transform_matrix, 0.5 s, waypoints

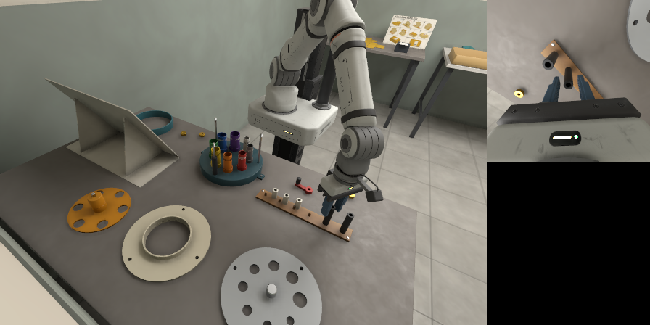R 487 417 75, 0 -1 -100, 86 -50 0, 35. Base. Camera 989 458 578, -64 -44 -63, -60 80 5
matrix: 0.502 0.865 -0.002 0.487 0.865 -0.502 -0.011 0.417 -0.010 0.004 -1.000 0.075; gripper: 0.035
base: 0.000 0.000 0.000

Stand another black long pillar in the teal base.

matrix: 0.502 0.865 -0.001 0.487 0.865 -0.502 -0.010 0.417 -0.010 0.004 -1.000 0.072; gripper: 0.000
